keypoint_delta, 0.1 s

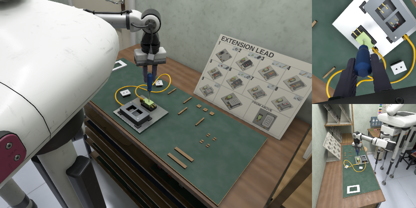R -14 465 697, -2 100 -1, -96 -2 -27, 22. Base. Camera 636, 2 65 76, 100 -2 0

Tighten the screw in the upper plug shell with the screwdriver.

R498500499484499514520501489 B500500500
